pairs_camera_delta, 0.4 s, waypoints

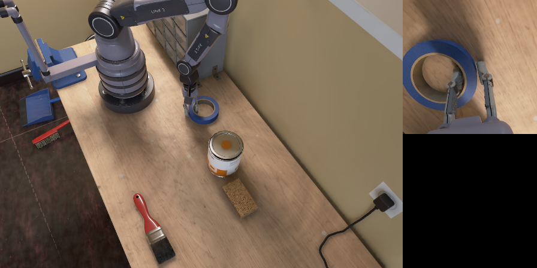R -37 -87 1174, 2 68 73, -97 18 -15, 24. Camera 963, 3 -54 -84

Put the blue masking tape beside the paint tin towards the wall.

position x=+0 y=-5 z=-8 rotation rx=+0.0 ry=+0.1 rz=+0.0 grip=-23
